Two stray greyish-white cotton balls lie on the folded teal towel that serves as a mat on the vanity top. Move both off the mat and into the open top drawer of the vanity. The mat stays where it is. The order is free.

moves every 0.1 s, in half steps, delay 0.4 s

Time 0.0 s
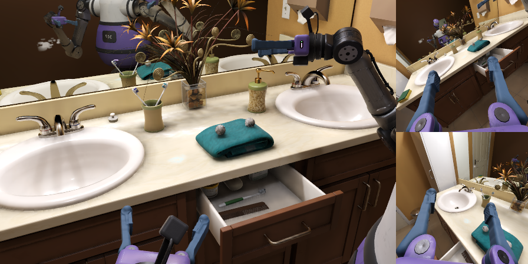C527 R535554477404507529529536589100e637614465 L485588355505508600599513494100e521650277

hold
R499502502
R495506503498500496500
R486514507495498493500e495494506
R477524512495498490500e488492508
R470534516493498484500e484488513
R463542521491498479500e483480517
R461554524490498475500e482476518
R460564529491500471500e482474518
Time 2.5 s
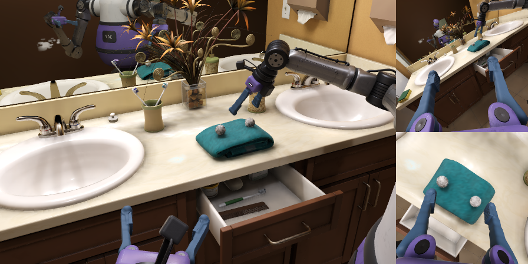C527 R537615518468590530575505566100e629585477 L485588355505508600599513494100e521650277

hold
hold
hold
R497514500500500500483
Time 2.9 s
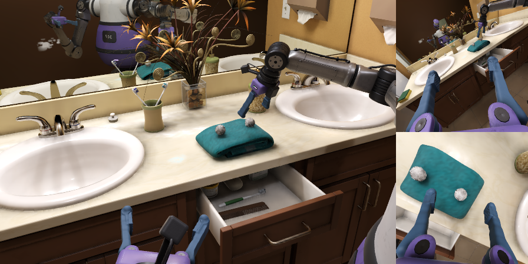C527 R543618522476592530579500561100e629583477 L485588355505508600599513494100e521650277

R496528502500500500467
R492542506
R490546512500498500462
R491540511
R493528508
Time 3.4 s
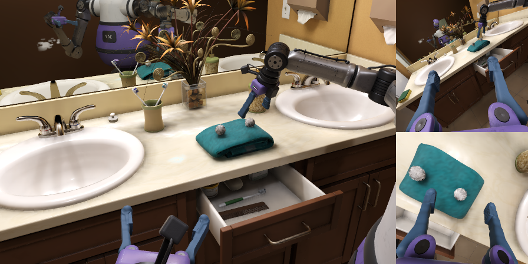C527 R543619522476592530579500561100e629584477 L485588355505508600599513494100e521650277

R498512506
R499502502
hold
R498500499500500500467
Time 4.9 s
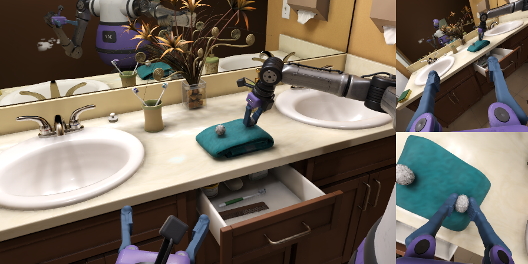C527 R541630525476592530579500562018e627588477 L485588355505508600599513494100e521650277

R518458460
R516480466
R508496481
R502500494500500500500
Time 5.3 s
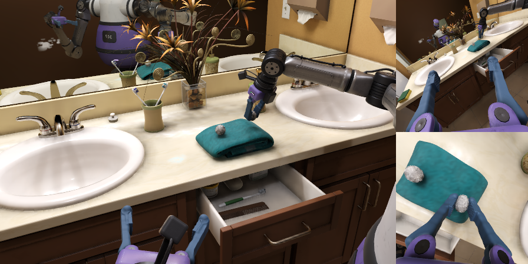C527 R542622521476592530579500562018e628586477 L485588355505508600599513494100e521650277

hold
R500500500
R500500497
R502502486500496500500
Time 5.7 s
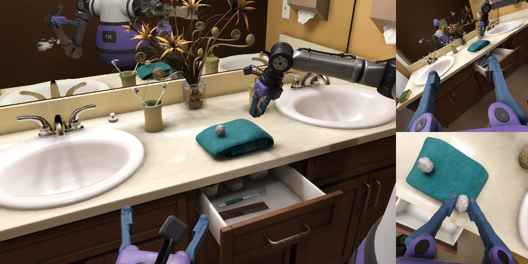C527 R544617515476592531579500562018e634578476 L485588355505508600599513494100e521650277

R506506468500492500500
R508510444501486498500
R511516425500478497500
R510524414500472497500
R510532408500468497500
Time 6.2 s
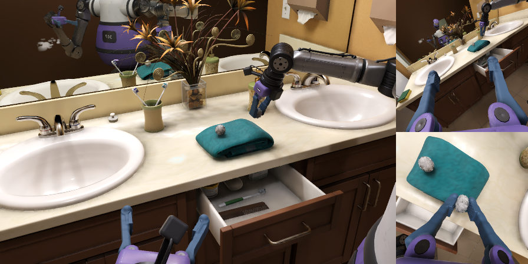C527 R545618513476592530577500563018e636574475 L485588355505508600599513494100e521650277

R509540410500466497500
R506546416501466496500
R503556423501466496500
R499566431500466497500
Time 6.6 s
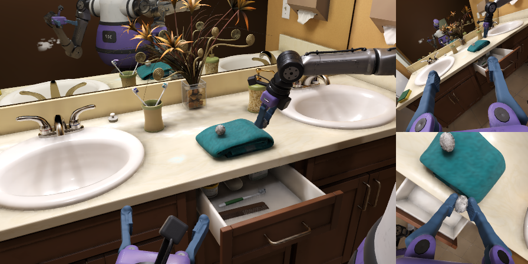C527 R547621499473592527567498574018e641564472 L485588355505508600599513494100e521650277

R495576441500466497500
R489582451500466497500
R486590464501470498500
R484594476501474498500
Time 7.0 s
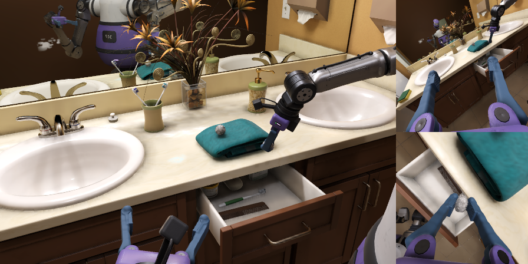C527 R548634478469593520543495590018e641561471 L485588355505508600599513494100e521650277

R481596489501482498500
R479596497501492498500
R477592502500496500500
R480586504
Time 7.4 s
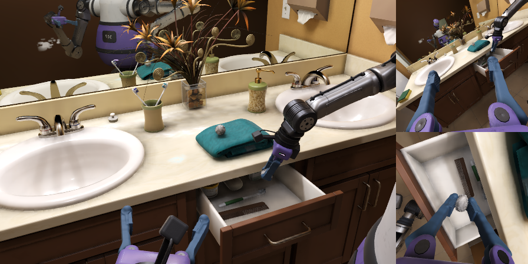C527 R545653468467593513520493598018e636575475 L485588355505508600599513494100e521650277

R484568507
R488550505
R492536503
R493528502
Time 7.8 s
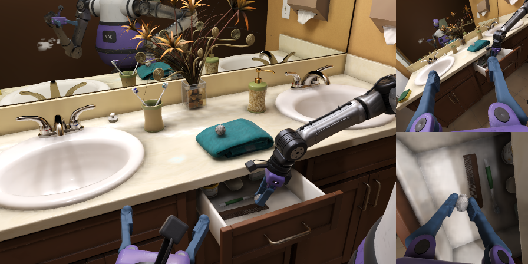C527 R541672467467594511513493599018e632589475 L485588355505508600599513494100e521650277

R496516502
hold
hold
R502500501500500500525
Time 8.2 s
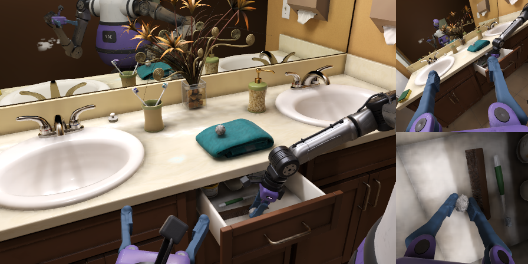C527 R538684468467594511513493599018e629600473 L485588355505508600599513494100e521650277

hold
R500500500
hold
hold
hold
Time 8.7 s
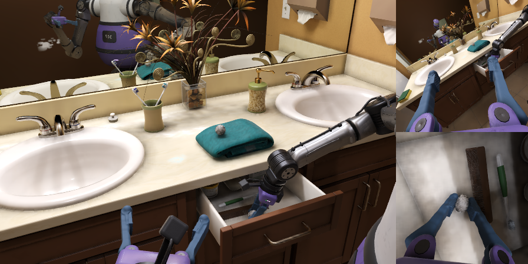C527 R538686468467594511513493599018e628602473 L485588355505508600599513494100e521650277

R500484497
R502464494
R502438491
R502416489
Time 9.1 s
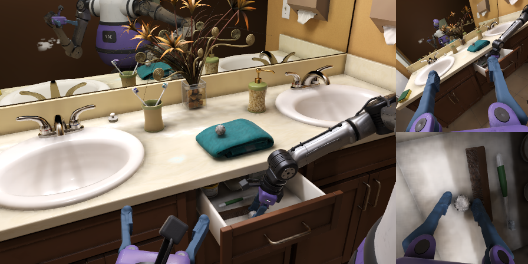C527 R538686469467594511513493599043e628602473 L485588355505508600599513494100e521650277

R503402487
R503398487500502500500
R500398494500508500500
R496398502497514500500
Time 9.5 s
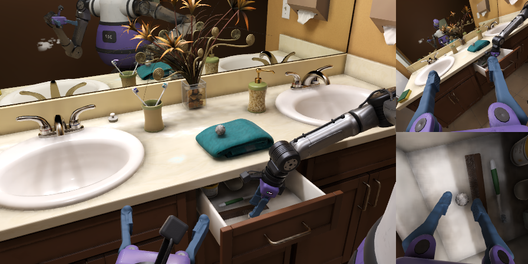C527 R538676467467594511513493599043e630597474 L485588355505508600599513494100e521650277

R491398513496520502500
R486400525497524503508
R479408540497526503500
R474418554497528503515
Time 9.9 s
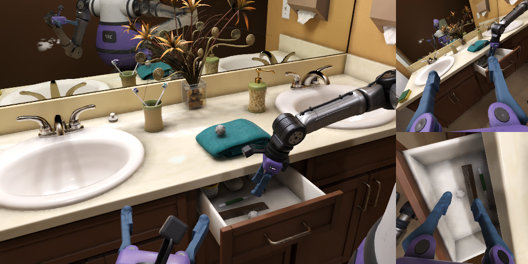C527 R538650465467593513519493598043e633582476 L485588355505508600599513494100e521650277

R467432569499528502500
R464444579500528503507
R460458587499526504500
R459468591499526504500e441534505
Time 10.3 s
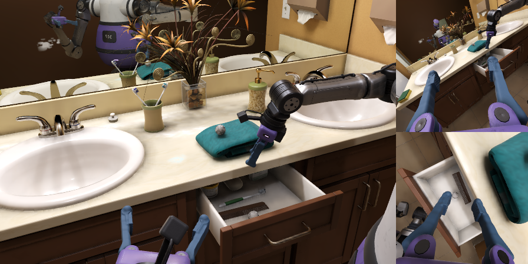C527 R534629474467593517538496592057e631582476 L485588355505508600599513494100e521650277

R459480591500524503500e436526503
R462490584502520501500
R472496563502514501500
R482498543502510501500
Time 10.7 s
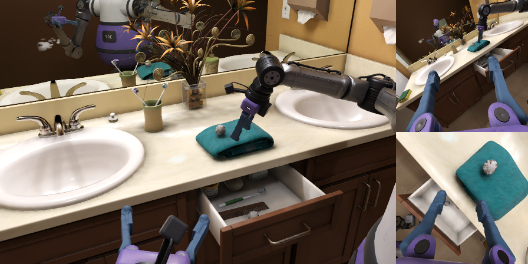C527 R526619493469593522556499583064e619591478 L485588355505508600599513494100e521650277

R490500521
hold
hold
R502500501
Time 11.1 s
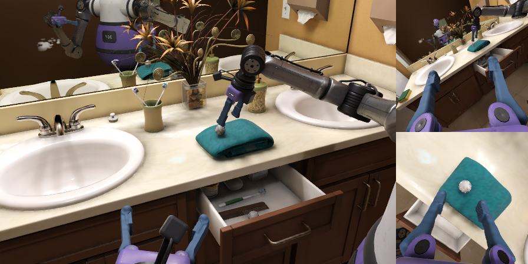C527 R519617507471593525565500576064e609594478 L485588355505508600599513494100e521650277

hold
hold
R492514506
R487530512
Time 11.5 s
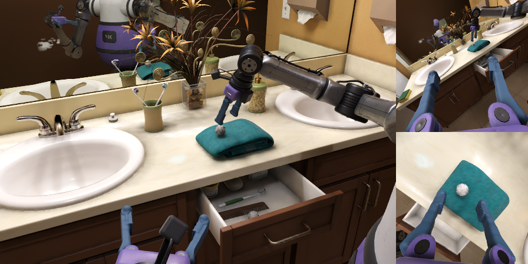C527 R519617508471592525566500575064e608595478 L485588355505508600599513494100e521650277

R483546517
R483550517502498501485
R484544513
R489530509
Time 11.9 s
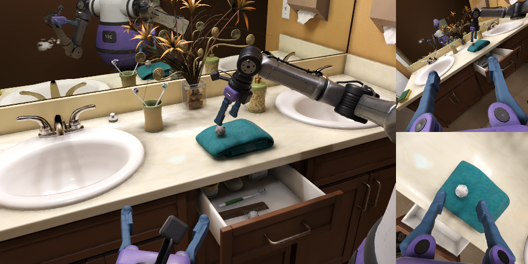C527 R518619509471592525566500575064e608595478 L485588355505508600599513494100e521650277

R496514505
hold
R500500500
R500500500500500500467
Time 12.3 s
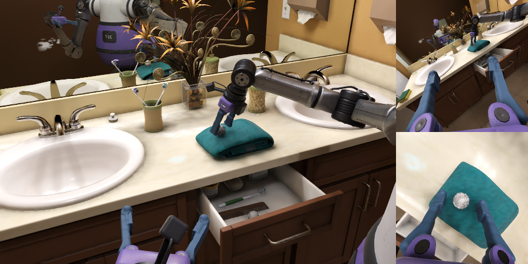C527 R514629512471592526565500576056e605598477 L485588355505508600599513494100e521650277

hold
hold
hold
hold
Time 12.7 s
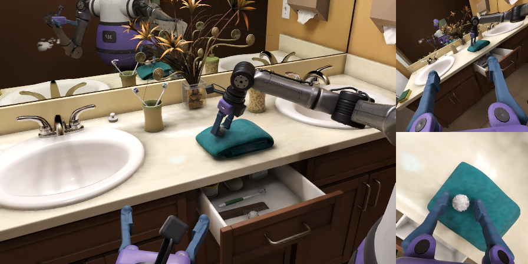C527 R514630512471592526565500576045e605599476 L485588355505508600599513494100e521650277

hold
R500482500
R501464496
R508448478
R516444463
R518458460
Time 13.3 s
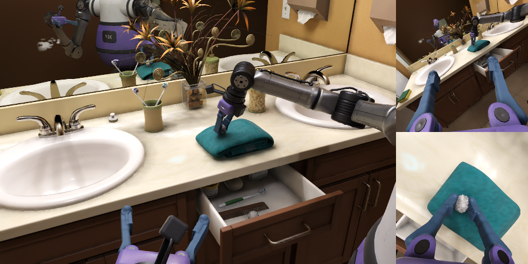C527 R514630512471592526565500576017e605599477 L485588355505508600599513494100e521650277

R514478465
R507494480
hold
hold
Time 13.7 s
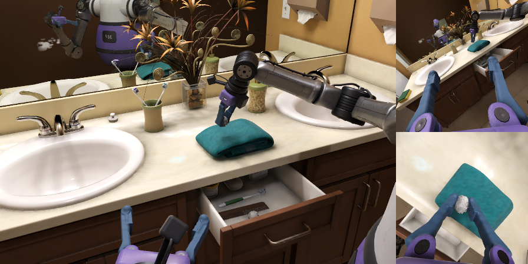C527 R517619507470592526565500576017e607595477 L485588355505508600599513494100e521650277

hold
R506504484500496500500
R511508465500494500500
R517514443498488499500
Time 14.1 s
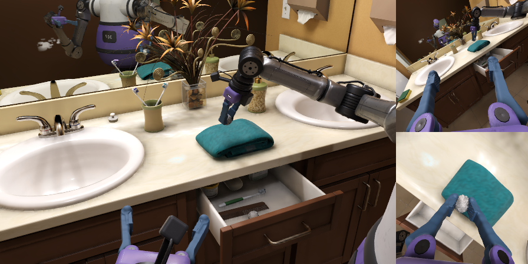C527 R518617503471592526565500576017e608595478 L485588355505508600599513494100e521650277

R521522423500480497500
R523532412501476496500
R524542407501474496500
R521554410501472496500
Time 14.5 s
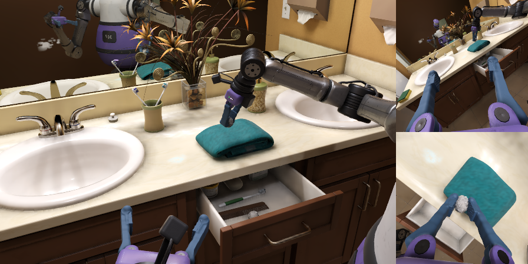C527 R519618499470592525563499577017e611595478 L485588355505508600599513494100e521650277

R518564418501470496500
R513576429500470497500
R508586441500472497500
R504594456501472496500
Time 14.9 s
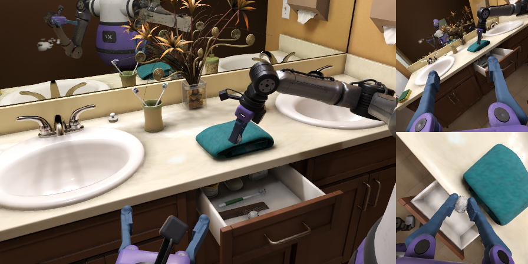C527 R524625480468592521549497587017e619593477 L485588355505508600599513494100e521650277

R499598470501476496500
R493602484500482497500
R490604497500488500500
R488602505500494500500
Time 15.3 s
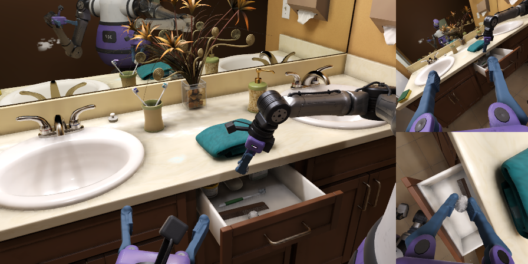C527 R527642464467593515528495596017e623595476 L485588355505508600599513494100e521650277

R487594510
R489576509
R493558508
R495542506
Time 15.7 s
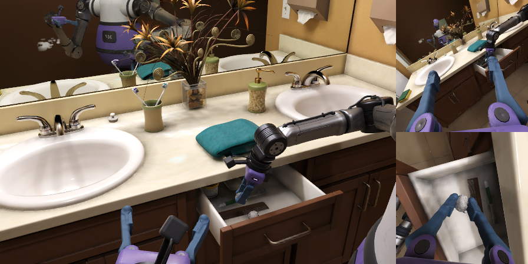C527 R526667460467594510513494599017e620606473 L485588355505508600599513494100e521650277

R495530503
R497516500
hold
hold
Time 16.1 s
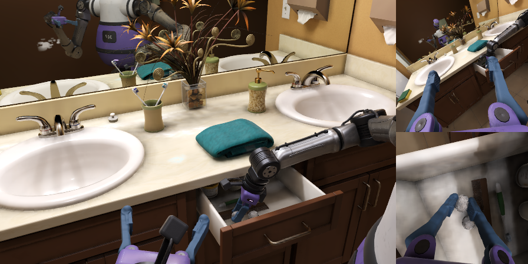C527 R523683462467594510513494599017e618613470 L485588355505508600599513494100e521650277

R500498500500500500526
hold
R499500502
hold
R500498500
